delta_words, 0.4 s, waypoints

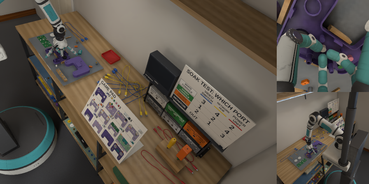R -418 1145 1209, -6 100 0, -37 -3 93, 13, tips 0 -15 133, 112 -36 130, 9 12 133, -9 12 133, -112 -36 130. Base. Camera 1983, 13 78 62, 99 -17 0

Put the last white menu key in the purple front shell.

R up 13 near 2 cw 2 open 2t500498500i501499498m500500500r500500500l499500499 B500500500
